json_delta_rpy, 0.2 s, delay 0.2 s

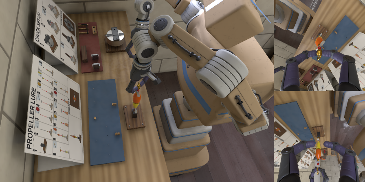R 317 -131 216, 11 49 -87, -97 24 1, 20, tips 0 -18 130, 0 19 131. L 363 54 266, 0 -1 -100, 82 57 0, 10, tips 0 14 130, 0 -13 131. Base. Camera 507 487 944, -17 -52 -84, -98 20 8

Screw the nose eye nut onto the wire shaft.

{"left": {"position": {"x": -0.4, "y": 0.4, "z": -3.1}, "grip": 0.00}}
